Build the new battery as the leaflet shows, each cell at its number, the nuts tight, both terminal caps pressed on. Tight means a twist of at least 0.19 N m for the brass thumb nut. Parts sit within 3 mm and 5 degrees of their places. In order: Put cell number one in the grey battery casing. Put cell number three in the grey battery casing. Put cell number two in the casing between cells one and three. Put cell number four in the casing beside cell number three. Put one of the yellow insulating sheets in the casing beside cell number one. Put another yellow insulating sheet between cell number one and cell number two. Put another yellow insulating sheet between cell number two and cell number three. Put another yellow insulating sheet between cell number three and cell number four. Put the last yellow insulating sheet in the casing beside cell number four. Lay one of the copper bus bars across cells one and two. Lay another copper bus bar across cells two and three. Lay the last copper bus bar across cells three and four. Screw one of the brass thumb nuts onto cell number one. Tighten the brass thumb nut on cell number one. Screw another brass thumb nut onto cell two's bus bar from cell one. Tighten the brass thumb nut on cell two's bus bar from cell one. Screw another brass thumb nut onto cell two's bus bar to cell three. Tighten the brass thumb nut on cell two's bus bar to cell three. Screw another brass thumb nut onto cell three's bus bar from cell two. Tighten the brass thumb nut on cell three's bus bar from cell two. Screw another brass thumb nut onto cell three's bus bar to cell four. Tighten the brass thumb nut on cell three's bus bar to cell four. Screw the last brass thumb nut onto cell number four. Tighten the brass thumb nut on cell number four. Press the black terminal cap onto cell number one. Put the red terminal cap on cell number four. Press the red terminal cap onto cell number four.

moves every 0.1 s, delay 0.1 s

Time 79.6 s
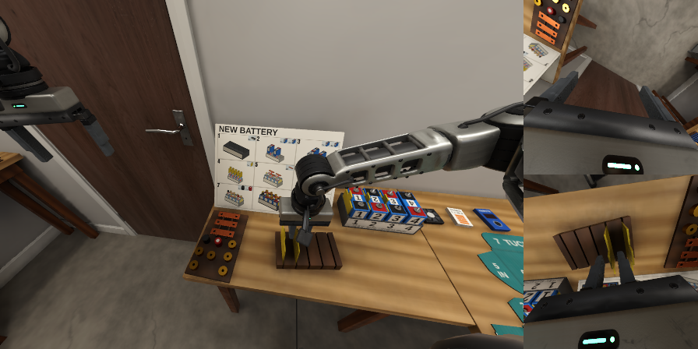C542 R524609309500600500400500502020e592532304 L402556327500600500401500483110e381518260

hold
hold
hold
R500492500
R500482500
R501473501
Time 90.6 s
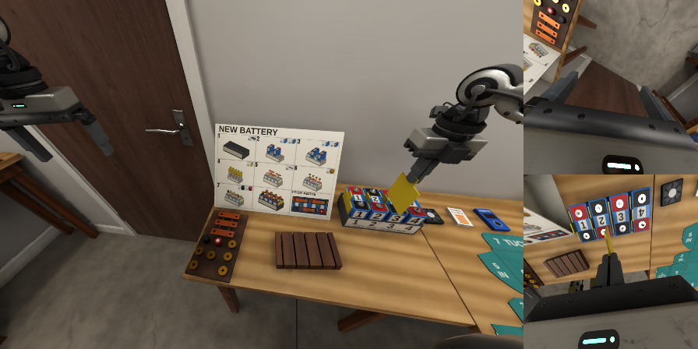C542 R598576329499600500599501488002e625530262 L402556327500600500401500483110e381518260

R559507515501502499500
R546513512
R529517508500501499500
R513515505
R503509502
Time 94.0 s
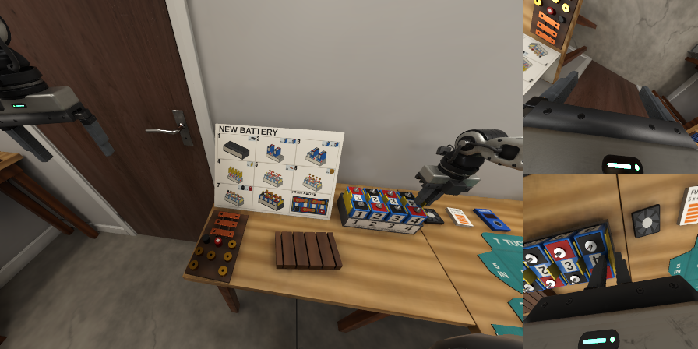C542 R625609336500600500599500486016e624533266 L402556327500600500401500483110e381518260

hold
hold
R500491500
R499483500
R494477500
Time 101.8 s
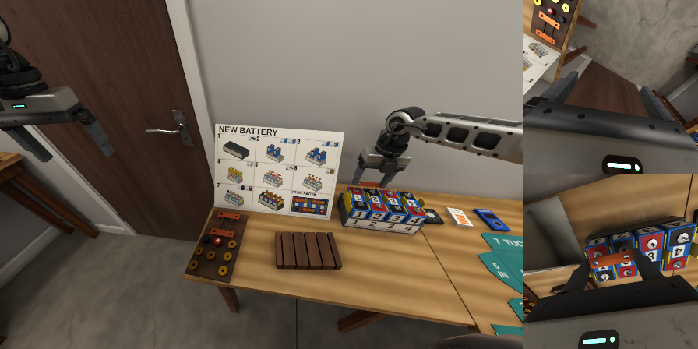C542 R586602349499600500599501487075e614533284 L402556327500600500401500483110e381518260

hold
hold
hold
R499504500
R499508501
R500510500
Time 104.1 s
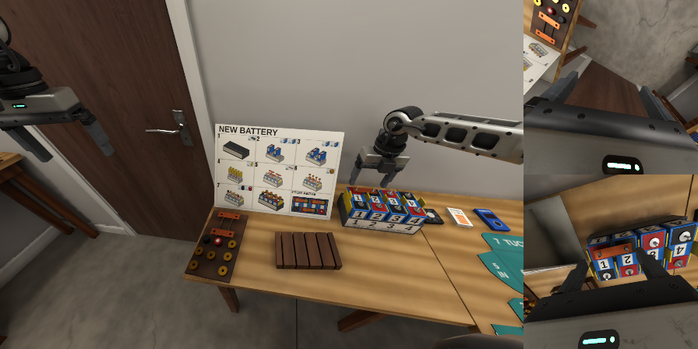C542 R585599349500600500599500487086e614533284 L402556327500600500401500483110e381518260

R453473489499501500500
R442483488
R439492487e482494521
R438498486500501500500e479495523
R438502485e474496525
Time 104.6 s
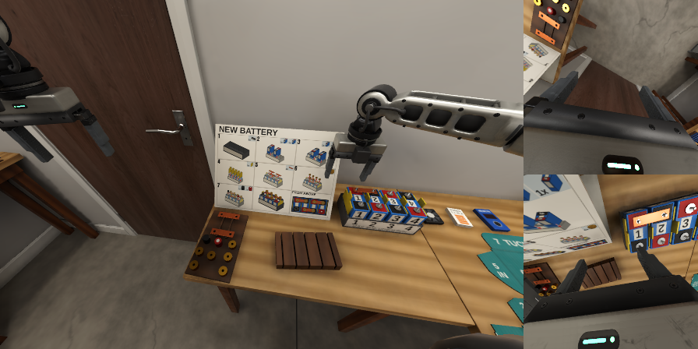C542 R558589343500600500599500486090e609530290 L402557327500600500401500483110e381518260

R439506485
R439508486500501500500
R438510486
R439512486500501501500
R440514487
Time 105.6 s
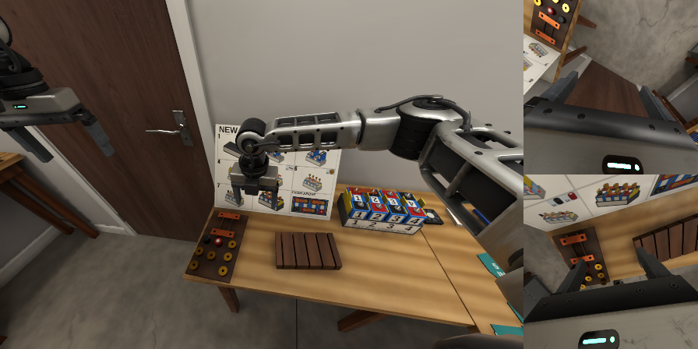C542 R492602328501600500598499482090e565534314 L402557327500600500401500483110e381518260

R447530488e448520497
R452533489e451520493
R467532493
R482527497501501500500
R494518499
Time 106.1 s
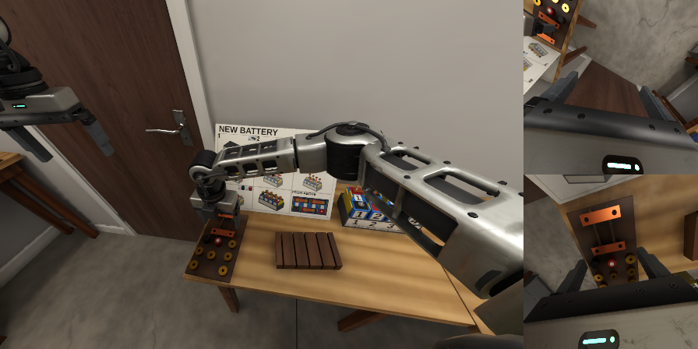C542 R469617323501600500598499481090e539544313 L402556327500600500401500483110e381518260

R499510500
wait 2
R500500500
hold
R500501500
R500506500
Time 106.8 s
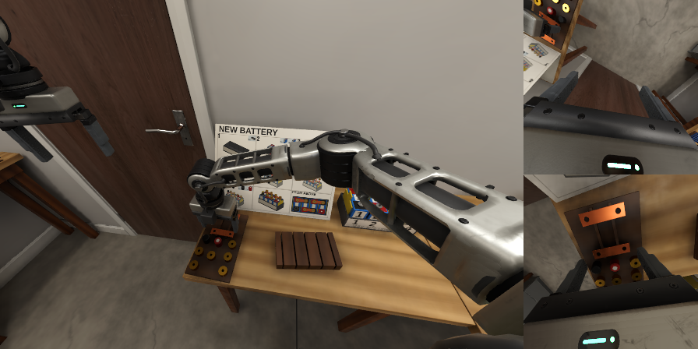C542 R468621323500600500598500481090e536547312 L402556327500600500401500483110e381518260

R501511500
R500516500
R500519500
R500515500
R500508500
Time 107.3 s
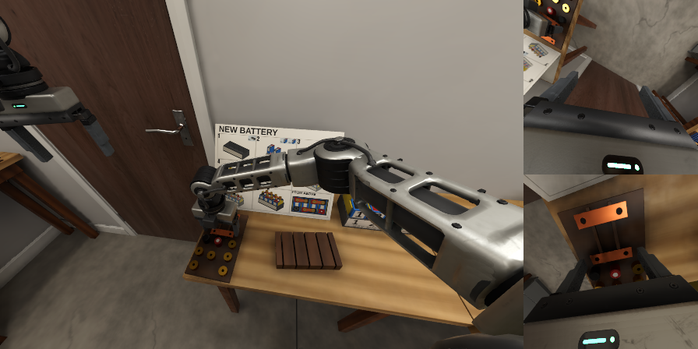C542 R468628323500600500598500481090e535550310 L402556327500600500401500483110e381518260

hold
hold
R500500500500500501475
hold
hold
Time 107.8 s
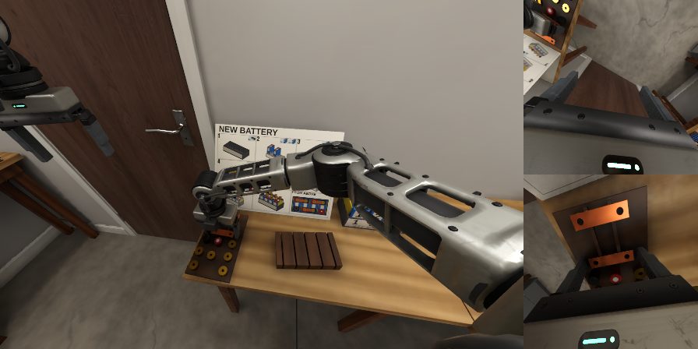C542 R468630323500600500598500481089e535551310 L402556327500600500401500483110e381518260

hold
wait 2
R500491500
R501481500
R504475501
R511474501
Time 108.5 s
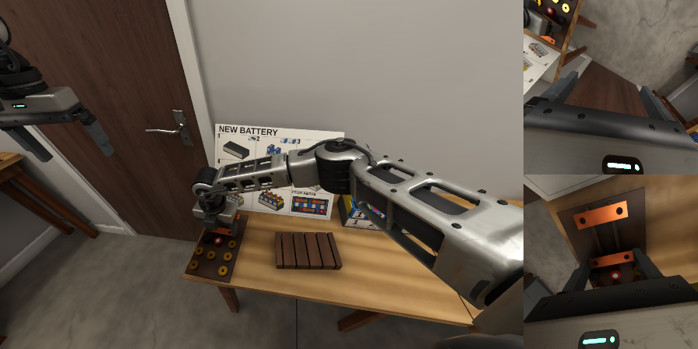C542 R468626323499600500598501481075e536549311 L402556327500600500401500483110e381518260

R528474502
R546476504
R557479505499499499500
R562482505499499499500
R564485505
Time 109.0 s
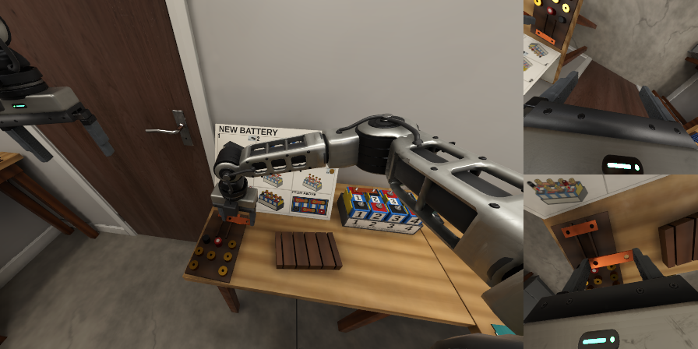C542 R486613324500600500598500481075e555541315 L402556327500600500401500483110e381518260

R564486505
R565487505
R565488505500499500500
R565490505e554490472
R564490506e549489469
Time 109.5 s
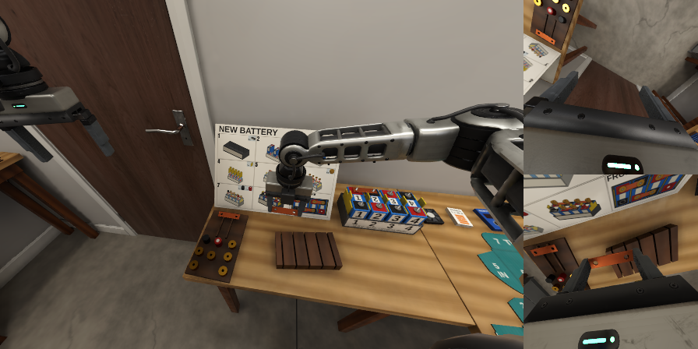C542 R520606327499600500598501482075e588535307 L402556327500600500401500483110e381518260

R564491505499499499500
R565492505
R565492505
R565493505
R565495505
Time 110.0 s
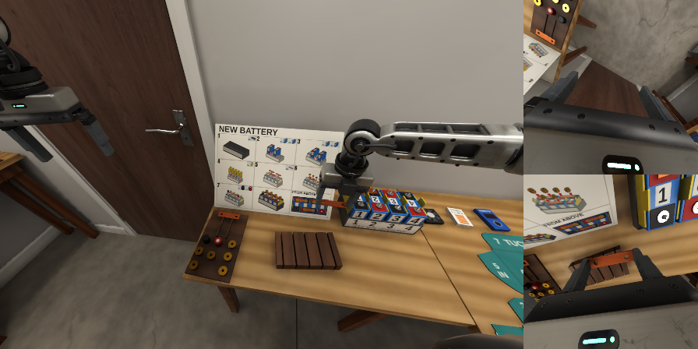C542 R555601329499600500599500483075e612531287 L402556327500600500401500483110e381518260

R565496506500499499500
R564498506
R560501505
R547507503
R531511502
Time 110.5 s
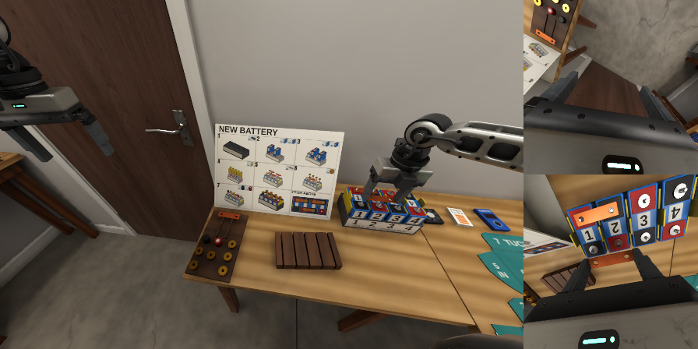C542 R589599332500600500599500484075e622532269 L402556327500600500401500483110e381518260

R515510501
R504507501
hold
R499501500
hold
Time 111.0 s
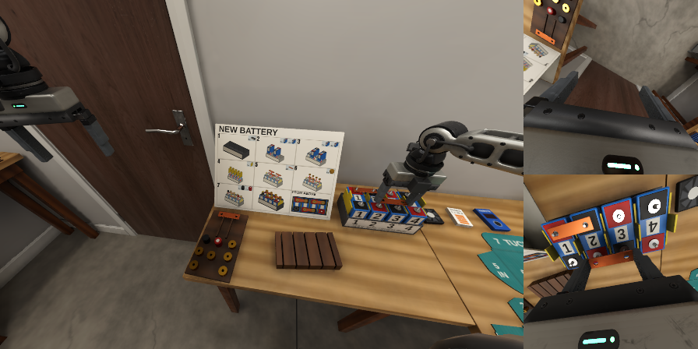C542 R598603332500600500599500484075e623533267 L402556327500600500401500483110e381518260

hold
R500504500
R500508500
R500511500
R500511500
R500509500
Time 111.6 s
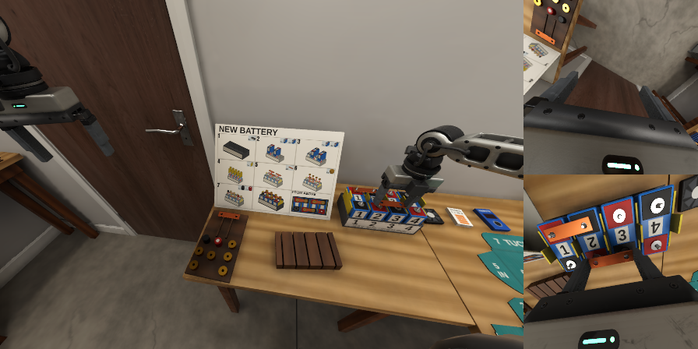C542 R597606332500600500599500484075e623533267 L402556327500600500401500483110e381518260

R500506500
R500503500
hold
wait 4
R501500499
hold
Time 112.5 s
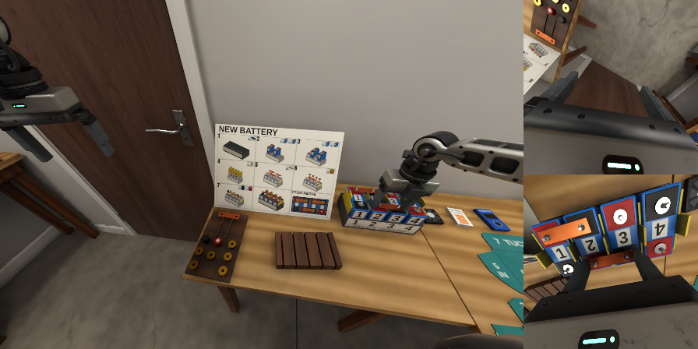C542 R597609332500600500599500484075e623534268 L402556327500600500401500483110e381518260

hold
hold
R500500500500499500511
hold
hold
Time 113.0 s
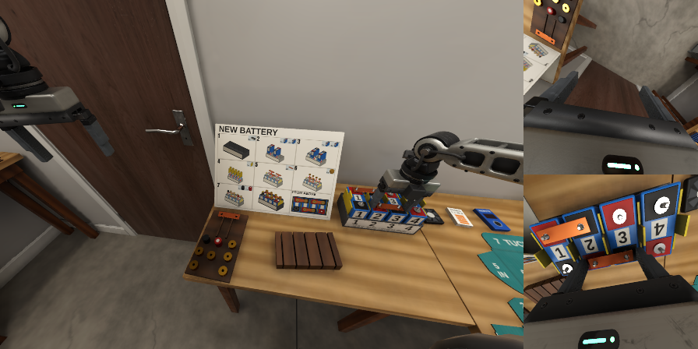C542 R598609332500600500599500485086e623534268 L402556327500600500401500483110e381518260

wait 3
R499493501
R497484501500498500500
R486477501500490501500
R472476501500480500504
R455480502500469500500e492493519 Le500501500
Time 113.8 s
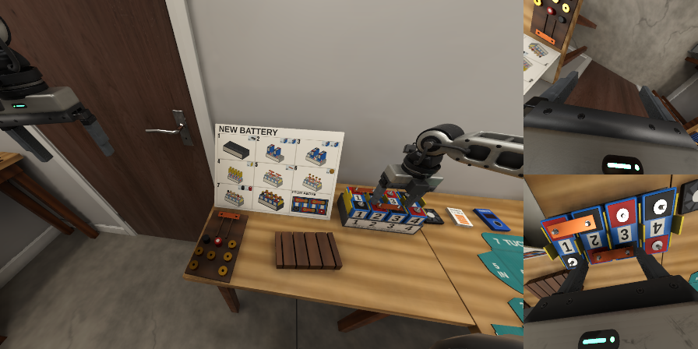C542 R595603332500600500600500491086e623533267 L402556327500600500401500483110e381518260

R444487503500461500500
R439493504500457500500
R438498503499456500500
R438501503500456500500
R437503503500457501500e470497537
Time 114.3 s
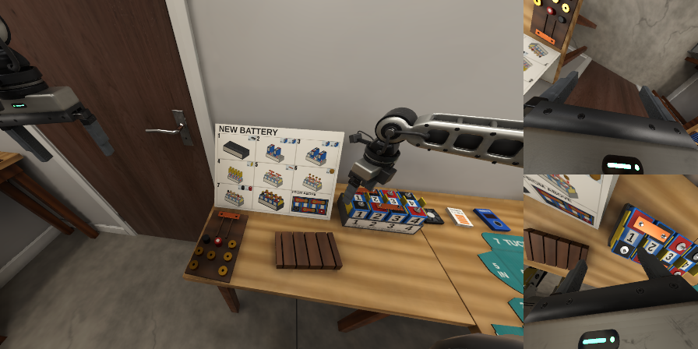C542 R567597334501600500582500558090e615530282 L402556327500600500401500483110e381518260

R437505503500457501500e464498538
R438506503500456500500e461500536
R439508503500456500500e456504534
R439508504500456501500e453504531
R439510503500457501500
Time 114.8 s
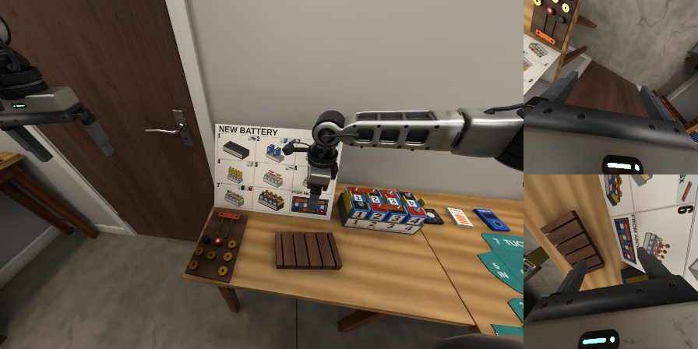C542 R533600336501600500514500599090e595531302 L402556327500600500401500483110e381518260

R438511503500457501500
R439513503500457500500
R439514503500457500500
R440516503500457501500
R441518503500458501500
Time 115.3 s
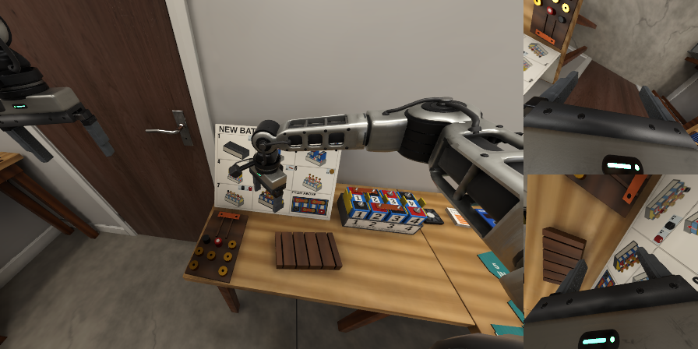C542 R500606338501600499438501579090e566535314 L402556327500600500401500483110e381518260

R445520503501461501500
R452522503501465501500
R466523502501475500500
R480521501501485500500
R492515501
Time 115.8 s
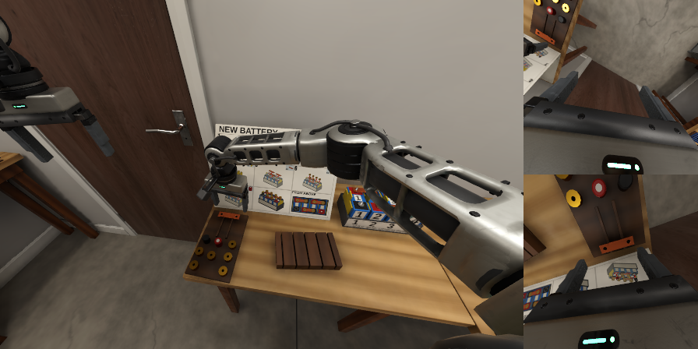C542 R473617339500600500403500524090e538544312 L402556327500600500401500483110e381518260

R499508502
R501504501500500500500
hold
R500500500
hold
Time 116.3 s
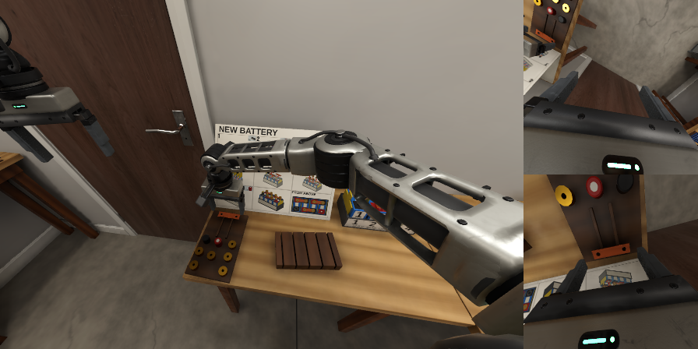C542 R471622339500600500402500518090e534547311 L402556327500600500401500483110e381518260

R500500500
R500505500
R500511500500501500500
R500517500
R500519500
R500514500
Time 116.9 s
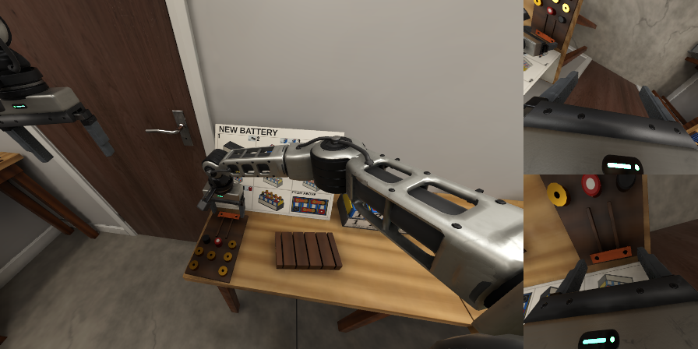C542 R471627339500600500402501519090e533549310 L402556327500600500401500483110e381518260

R500507500
hold
hold
R500500500500500500475
hold
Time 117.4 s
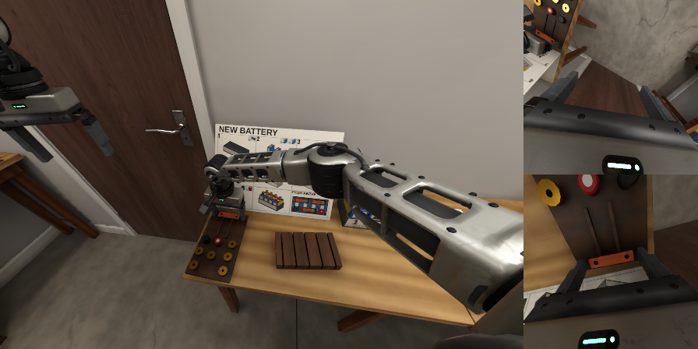C542 R471630339500600500402500519090e532551309 L402556327500600500401500483110e381518260

hold
hold
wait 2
R500491500
R501482500
R505473500
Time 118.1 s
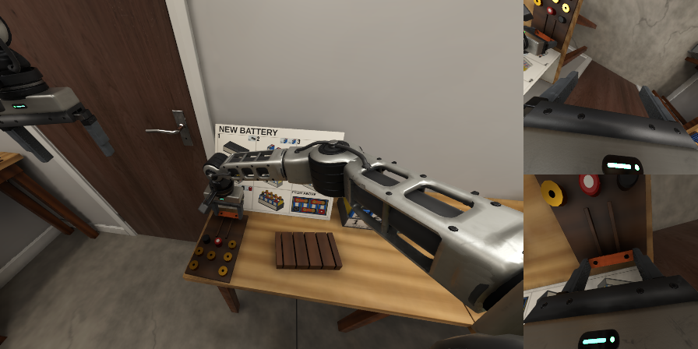C542 R471628339500600500402500519075e533551310 L402556327500600500401500483110e381518260

R512469501
R529470502
R547473502
R558477503500499500500
R562480503
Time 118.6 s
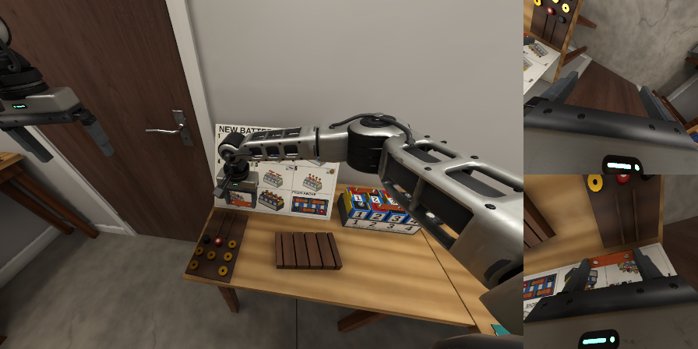C542 R486613340500600501402500519075e548541314 L402556327500600500401500483110e381518260

R563483503
R563485503499500500500e558485489
R564488503
R564489503
R564489503500499499500
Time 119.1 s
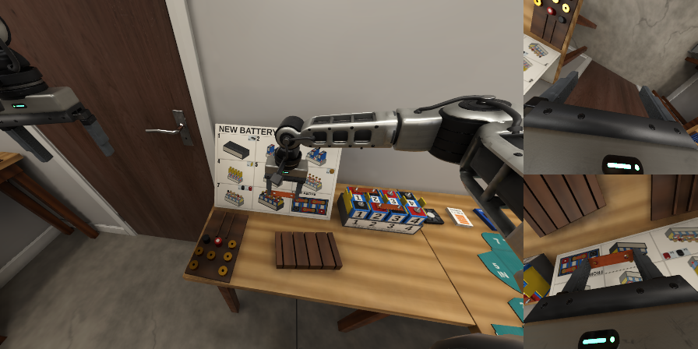C542 R520604341500600500402500518075e580533310 L402556327500600500401500483110e381518260

R564490503
R564491503
R564492503499500500500
R563493503499499500500
R564494503e528497470
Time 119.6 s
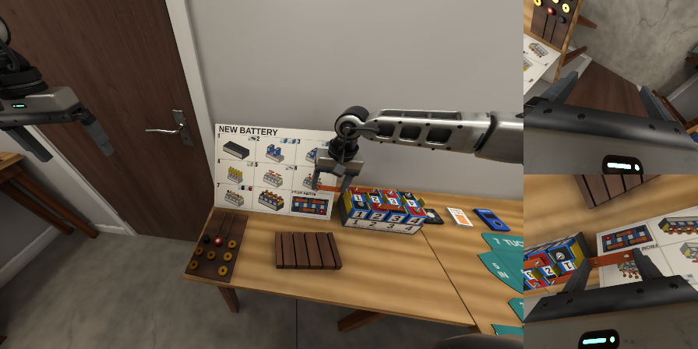C542 R554599342500600500402500517075e604531295 L402556327500600500401500483110e381518260

R564494503e524497471
R564496504e521499472
R564498503e517501475
R564499503500499499500
R563502503
